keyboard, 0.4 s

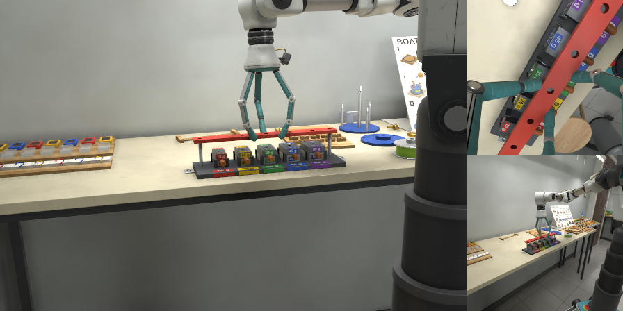R 65 266 1134, 2 99 -11, 19 -12 -98, 47, tips 0 -10 196, 31 25 201, -31 25 200. Base. Camera 342, -1 27 96, 100 3 0

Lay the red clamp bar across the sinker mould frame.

> f5 x15
